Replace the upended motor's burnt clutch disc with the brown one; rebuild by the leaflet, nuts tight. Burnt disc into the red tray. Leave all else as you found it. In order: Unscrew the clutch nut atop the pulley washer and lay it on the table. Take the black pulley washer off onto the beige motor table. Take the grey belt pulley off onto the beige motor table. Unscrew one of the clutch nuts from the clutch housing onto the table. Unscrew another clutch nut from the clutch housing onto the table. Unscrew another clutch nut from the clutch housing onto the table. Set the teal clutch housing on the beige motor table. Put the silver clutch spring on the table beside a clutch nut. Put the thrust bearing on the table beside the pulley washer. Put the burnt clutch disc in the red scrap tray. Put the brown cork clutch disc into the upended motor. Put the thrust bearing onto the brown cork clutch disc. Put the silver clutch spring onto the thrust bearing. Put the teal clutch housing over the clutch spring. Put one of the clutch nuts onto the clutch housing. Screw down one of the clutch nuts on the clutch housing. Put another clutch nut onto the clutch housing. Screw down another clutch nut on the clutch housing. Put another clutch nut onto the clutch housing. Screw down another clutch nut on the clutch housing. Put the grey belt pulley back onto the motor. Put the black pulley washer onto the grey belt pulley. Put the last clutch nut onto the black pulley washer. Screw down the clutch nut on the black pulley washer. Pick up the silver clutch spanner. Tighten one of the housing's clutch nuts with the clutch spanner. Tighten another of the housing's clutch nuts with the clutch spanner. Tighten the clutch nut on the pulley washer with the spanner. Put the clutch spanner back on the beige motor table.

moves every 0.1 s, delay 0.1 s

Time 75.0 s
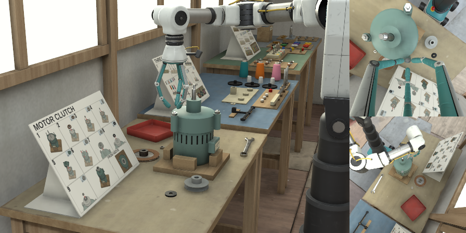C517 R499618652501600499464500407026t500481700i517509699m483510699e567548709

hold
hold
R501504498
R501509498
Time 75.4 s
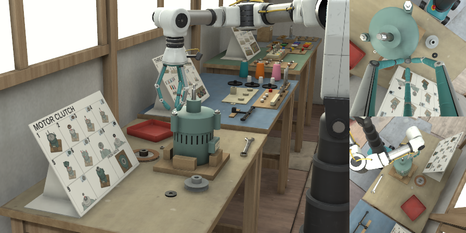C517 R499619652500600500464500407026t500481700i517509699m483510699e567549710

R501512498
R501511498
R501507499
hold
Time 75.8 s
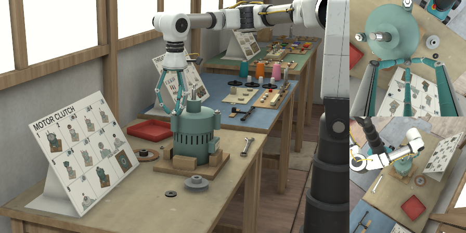C517 R499623652500600500464500407026t500481700i517509699m483510699e568551709

hold
hold
Rt500503500i498499500m502499500
Rt500505500i496498500m504498500
Rt500505500i496498500m504498500
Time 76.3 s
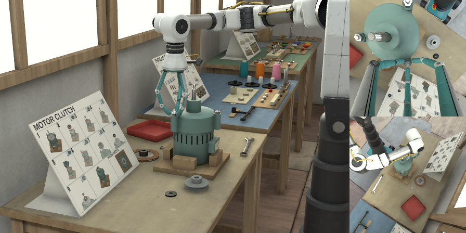C517 R499624652500600500464500407023t500483700i516509699m484509699e568551709

Rt500505500i496498500m504498500
Rt500505500i496498500m504498500
Rt500501500i496497500m504498500
Rt500503499i497498499m502498499
Rt500507497i492495497m507495497
Rt500512496i487493495m512493495
Rt500512495i486492494m513492494
hold
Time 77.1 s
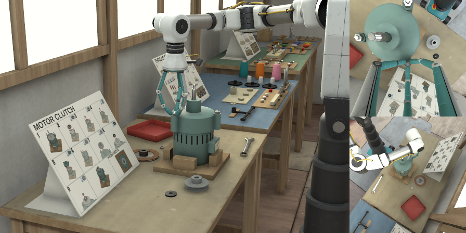C517 R500624652500600500464500407012t500488699i511506699m489506699e568551709

Rt500511496
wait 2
R500499498500494500500
R500499498500486500500
R500499498500468500500e500495501
R500499498500452500500
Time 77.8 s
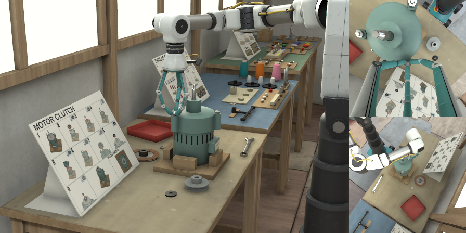C517 R500624652500600500474500403012t500488699i510507699m489506699e568551709

R500499498500440500500i488491494m513494495
R500499498500436500500
R501499498500435500500
R501499498500435500500
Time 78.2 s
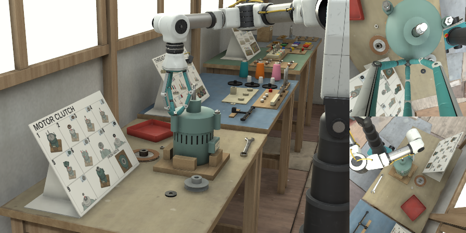C517 R499624652500600500544499410012t500488699i511506699m489506699e567549709

R501499498500436501500
R501499498500436501500
R501499498500435501500e501494502
R501499498500435500500
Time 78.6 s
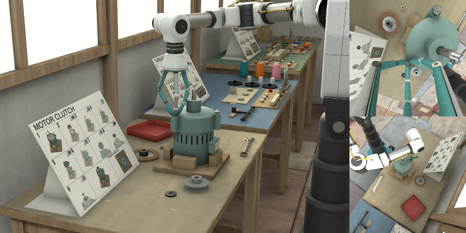C517 R499624652500600500595500468012t500488699i511506699m489506699e567548710

R501499498500435500500
R501499498500435500500
R501499499500435500500
R501499499500435500500
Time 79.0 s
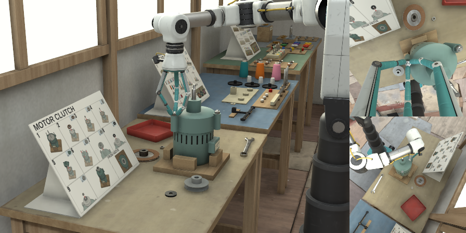C517 R499624652500600500589500546012t500488699i511506699m489506699e567546710

R501499499500436500500
R501499499500436501500
R501499499500435501500
R501499499500435500500e501496501
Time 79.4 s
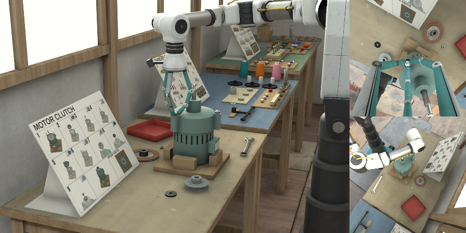C517 R499624652500600500530500595012t500488699i511506699m489506699e567545710

R501500499500435500500
R500500499500435500500
R501500499500435500500
R501499499500436500500
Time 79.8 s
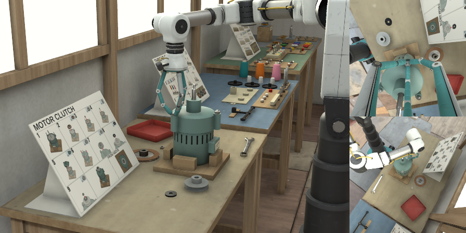C517 R499624652500600500452500588012t500488699i511506699m489506699e567544710

R500499499500436500500
R500499499500435500500e500494501
R500500499500435500500
R501500499500439500500
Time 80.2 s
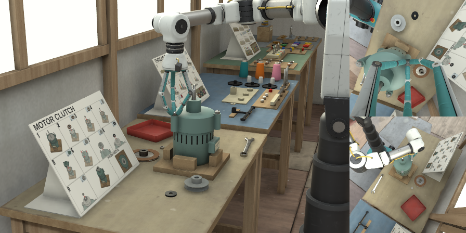C517 R499624652500600500407500537012t500488699i511506699m489506699e567543710

R500500499500457500500
hold
hold
hold
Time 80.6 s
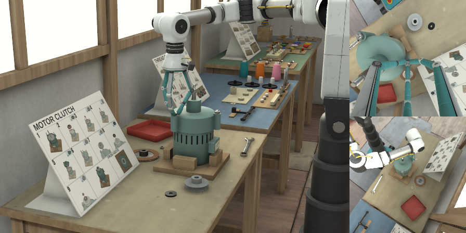C517 R500624652500600500402500481012t500488699i511506699m489506699e566542710

hold
R501500498500502501500t500508498i491493497m510496497
R501500498500506501500t500503499i497498499m503498499
R501500499500515500500t500499500i501500500m499500500
R500500499500526500500t500499500i501501500m499500500
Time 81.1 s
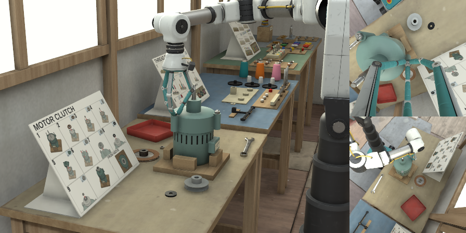C517 R500624652500600500401500483013t500487699i511506699m489506699e567542710

R500500498500540500500t500498500i501501500m498501500
R501499498500552500500t500498500i501502500m498501500
R501499498500560500500t500496500i504503500m496502500
R501499499500563500500t500495500m497502500
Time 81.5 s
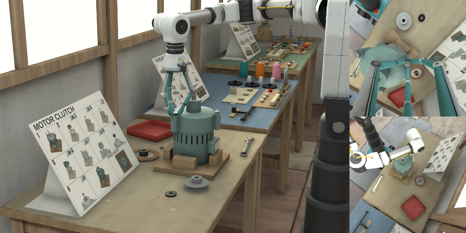C517 R499624652500600500403500526019t500484699i513508699m486508699e567543710

R501499499500564500500t500497500
R501499499500564500500
R501499499500563500500e501499501
R500499499500563500500
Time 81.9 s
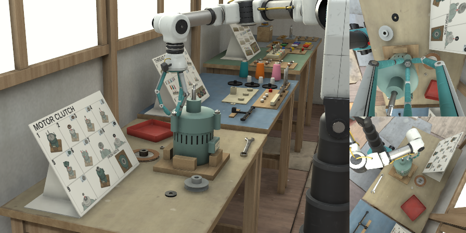C517 R499624652500600500450500586026t500480699i517510699m483510699e567544710

R500499499500563500500
R501499499500564500500
R501499499500564500500
R501499498501564500500
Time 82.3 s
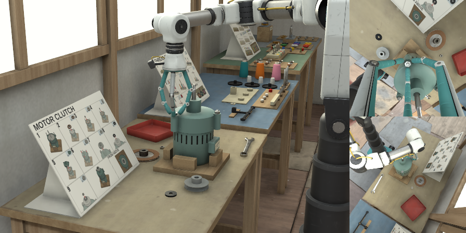C517 R499624652500600500525500597026t500480699i517510699m483510699e567544710

R501499498501564500500
R501500498500563500500
R501499499500563500500
R501499499500563500500
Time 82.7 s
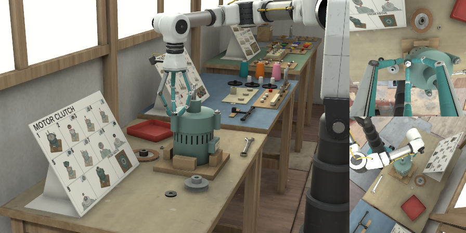C517 R499624652500600500586500551026t500480699i517510699m483510699e567546710

R500499499500564500500
R500499498500564500500e501502500
R501499499500564500500
R501499499500563500500
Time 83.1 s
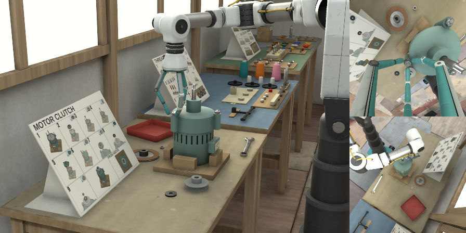C517 R499624652500600499597500476026t500480699i517510699m483510699e567548710

R501500499500563500500
R500499499500564500500
R500499499500564500500
R501499498500564499500
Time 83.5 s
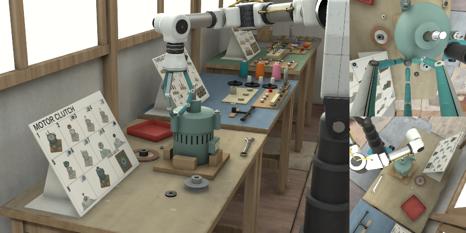C517 R499624652500600500552500415026t500480699i517510699m483510699e568549710

R501500498500563499500e500502500
R501499499500560500500
R500499499500542500500
R501499499
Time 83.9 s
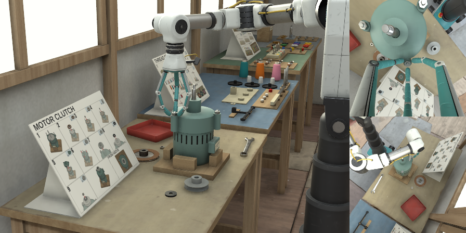C517 R499624652500600500478500403026t500480699i517510699m483510699e567550709

hold
hold
hold
R501499498501498500500t500503500i498499500m502499500
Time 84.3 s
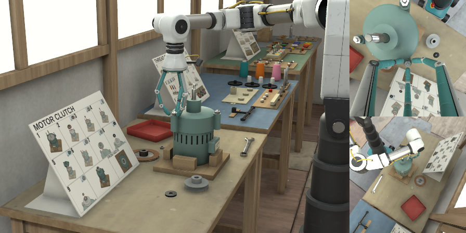C517 R499624652500600499460499408026t500480699i517510699m483510699e568550709

R501499498501494500500t500505500i496497500m504498500
R501499499500485500500
R500499499500475500500t500505500i496498500m504498500
R500499499500460500500t500505500i496498500m504498500
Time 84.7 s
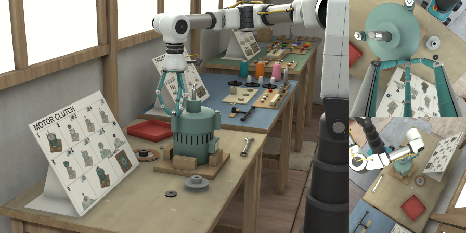C517 R500624652500600500471500404018t500485699i513508699m487508699e567550709

R501499498500448500500t500505500i496498500m504498500
R501499498500440500500t500502499i498498499m502499499
R501499498500437500500t500507497i493495497m507496497
R501499498500436500500t500511496i488492495m512493495
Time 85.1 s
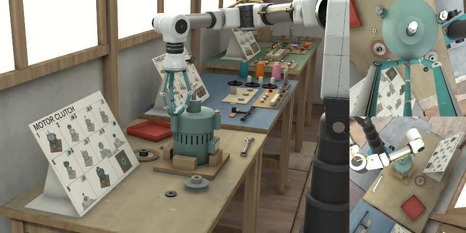C517 R499624652500600500523500403015t500486700i512507700m488507700e567549709

R501499498500436500500t500512496i487492495m514493495
R501498499500436501500
R501498499500437501500e502495502
R501498499500437500500i488492495m512494495
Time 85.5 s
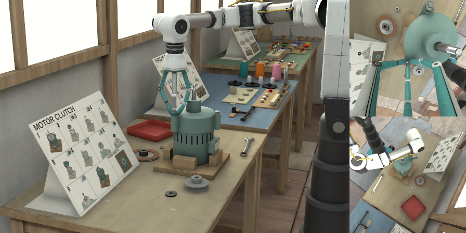C517 R499624652500600500590500456013t500487699i511507699m489506699e567548709

R501499498500437500500
R500499498500436500500
R501498498500436500500
R501498499500436500500
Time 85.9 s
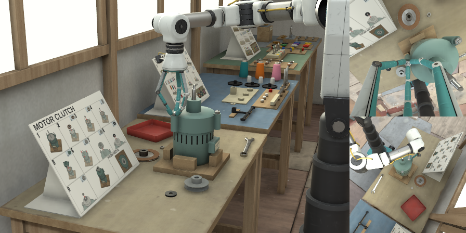C517 R499624652500600500595500532013t500488699i511507699m489507699e567547709

R501499499500437500500e501494502
R501499499500437500500
R501498499500437500500
R501499499500436500500
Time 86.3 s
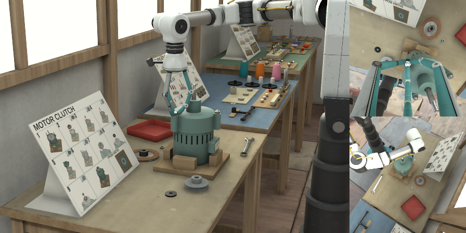C517 R499624652500600500554500584013t500488699i511507699m489507699e567545709

R501498499500436500500
R501498499500436500500
R500498499500437500500
R500499499500437500500
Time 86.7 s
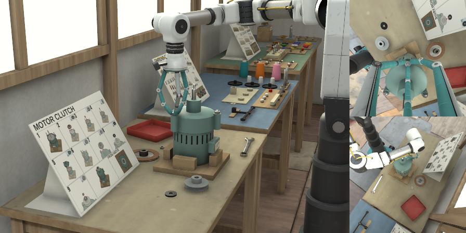C517 R500624652500600500469500595013t500488699i511507699m489507699e566544710

R500498499500437500500
R501498499500436500500
R501498499500436500500e501496501
R501499498500436500500
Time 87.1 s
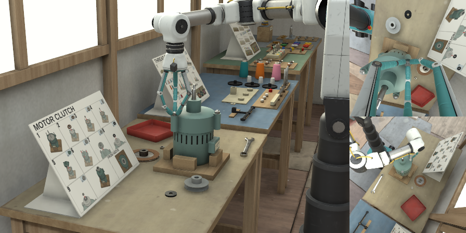C517 R499624652500600500411500546013t500488699i511507699m489507699e567544710

R500499498500440500500
R500499498500458500500m512492495
hold
hold
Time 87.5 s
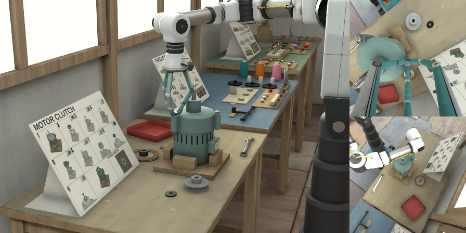C517 R499624652500600500401500484013t500487699i511507699m489506699e567542710

R501498499500499500500
hold
hold
R501499498500502500500t500508497i491493496m509495496
R501499498500506500500t500503499i497498499m503498499
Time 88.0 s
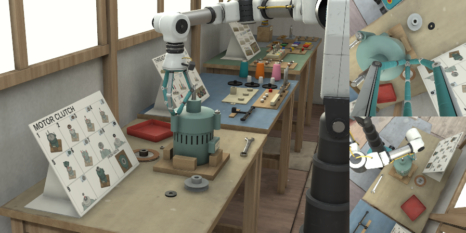C517 R499624652500600500402500481013t500488699i511507699m489506699e567542710

R500499498500515500500t500499500i501500500m499500500
R500499499500526500500t500499500i501501500m499500500
R501499499500540500500t500498500i502501500m498501500
R501499499500552500500t500498500i502502500m498501500
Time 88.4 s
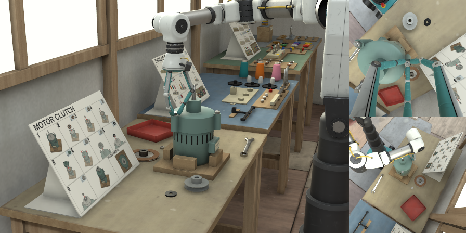C517 R499623652500600500400500503016t500485700i512507699m487507699e567543710

R501499499500560500500t500495500i504503500m496502500e501500501
R501499499500563500500i504502500m497502500
R501499499500564500500
R501499499500563500500m499501500
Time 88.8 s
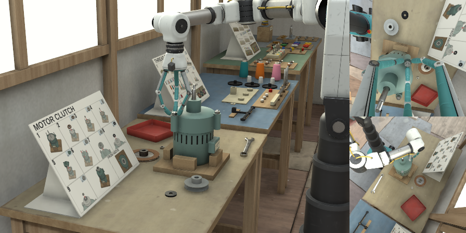C517 R499623652500600500421500561025t500481700i516510699m484509699e567543710

R501499499500563500500
R501499499500564500500
R501499498500564500500
R501499498501564500500
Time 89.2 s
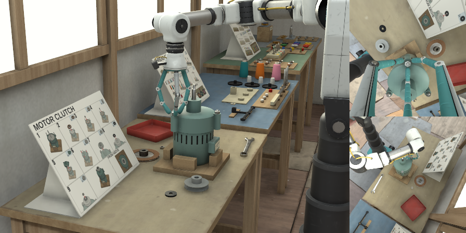C517 R499623652500600500497500600027t500480700i517510699m483510699e567544710

R500500499501563500500e500500500
R500500499500563500500
R500499499500563500500
R501499499500564500500
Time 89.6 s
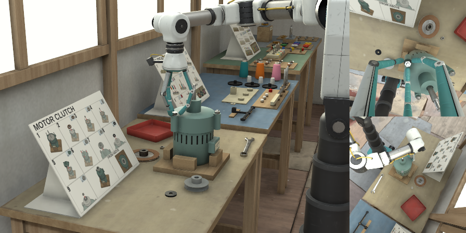C517 R499623652500600500568500574027t500480700i517510699m483510699e567545710

R501499499500564500500
R501499498500564500500
R501499498500564500500
R501499499500563500500
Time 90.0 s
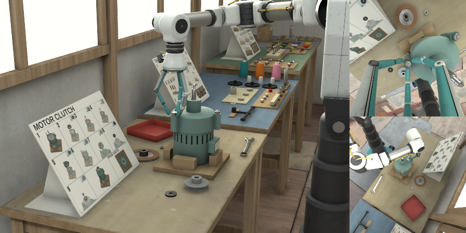C517 R499623652500600500599500514027t500480700i517510699m483510699e567546710

R501499499500563500500
R501499499500563500500e501502500
R501499499500564500500
R500499498500564500500
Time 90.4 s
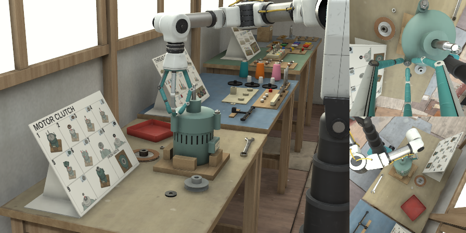C517 R500623652500600499574500433027t500480700i517510699m483510699e568548710

R500500498500564499500
R500499499500563499500
R501499499500563500500
R501499499501560500500
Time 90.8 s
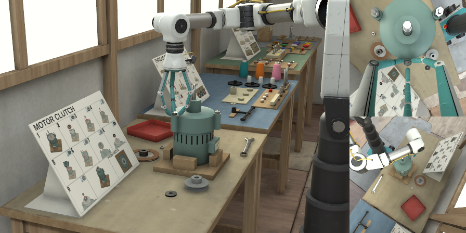C517 R499623652500600499515499401027t500480700i517510699m483510699e567549709

R501499498500542500500
R500499498500521500500
R501500499500507500500
hold
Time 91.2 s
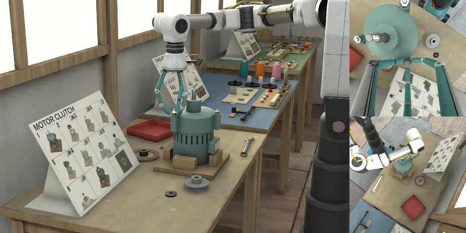C517 R499623652500600500460500408027t500480700i517510699m483510699e568551709

hold
R501499499500497500500t500503500i498499500m502499500
R500499498500494500500t500505500i496498500m504498500
R500499498500485500500t500505500e500495501
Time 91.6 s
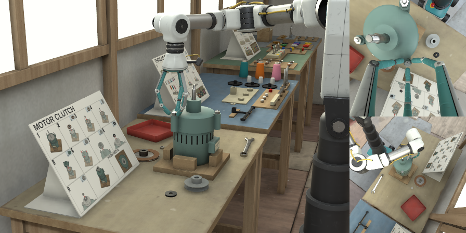C517 R500624652500600500461500408024t500482700i516509699m484509699e568551709

R500499498500474500500t500505500i496498500m504498500
R501499499500459500500t500505500i496498500m504498500
R501499499500447500500t500500499i496497500m504498500
R501499499500440500500t500503499i498498499m502499499
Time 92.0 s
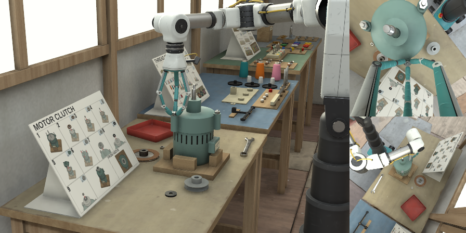C517 R499623652500600500495500400016t500486700i512508700m488507700e567549709

R500499498500437500500t500507498i493495497m507496497
R501499499500437501500t500512497i489493495m512493495
R501499498500436501500t500512495i487492494m514492494
R501499498500436501500t500511496m513492495
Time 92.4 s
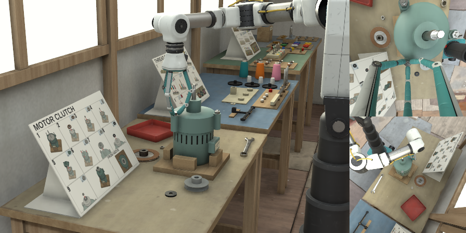C517 R499624652500600499566500425013t500487700i511507699m489507699e567548709

R501499498500436500500
R500498498500437500500
R501499498500437500500e500495501
R501499498500436501500
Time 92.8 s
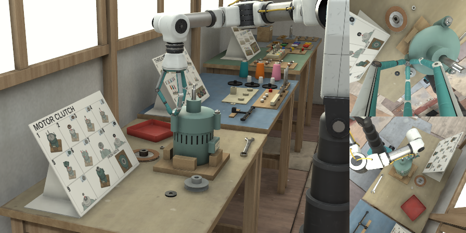C517 R499624652500600499600500493013t500487699i511507699m489507699e567547709

R501499499500436501500
R501499499500436500500
R501499499501436500500
R501499498501436500500
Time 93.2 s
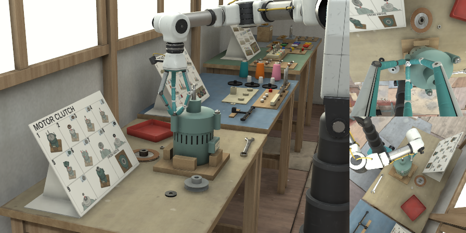C517 R499624652500600500576500566013t500487699i511507699m489507699e567546710

R501499498500436500500
R500499499500437500500
R500499499500437500500e501494502
R501499499500436500500
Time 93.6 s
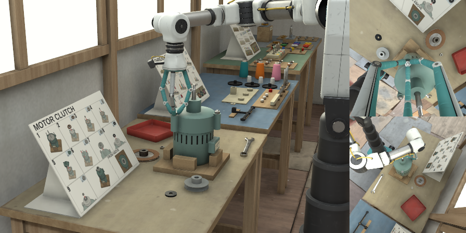C517 R499624652500600500507500600013t500488699i511507699m489507699e567545709

R501499499500436500500
R501499499500436500500
R501499499500437500500
R501499499500437500500
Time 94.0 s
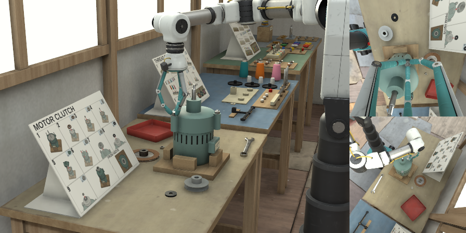C517 R499623652500600500435500576013t500487699i511507699m489507699e566543710

R500499499500436500500
R500499498500436500500
R500499498500440500500
R501499498500458500500
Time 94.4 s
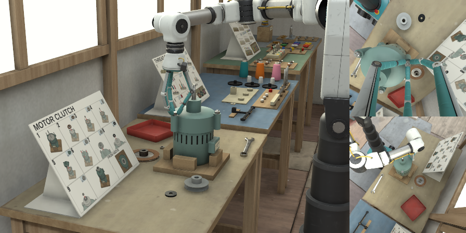C517 R499623652500600500400500508013t500487699i511507699m489507699e567543710

hold
R501499499500493500500t500509497i490493496m511493495
Rt500507498i492494497m509494496
hold
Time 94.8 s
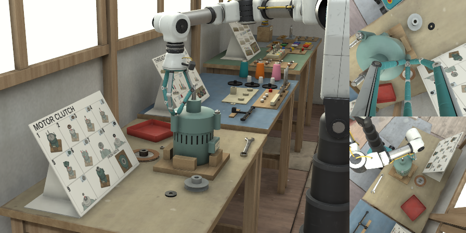C517 R500623652500600500402500480013t500487699i511507699m489507699e567543710

hold
R500499498500503500500t500505499i494495498m507496498
R500499498500506500500t500502499i498498499m502499499
R501499498500515500500t500499500i500501500m499500500
R501500499500525500500i501501500m499501500e501497501
